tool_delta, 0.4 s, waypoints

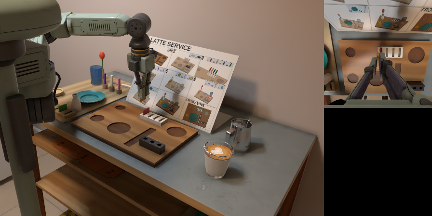R -48 424 1019, 7 99 10, 81 0 -59, 6. Base. Camera 546, 2 43 90, 100 -6 0

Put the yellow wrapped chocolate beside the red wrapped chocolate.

R506536542499503500501 B500500500
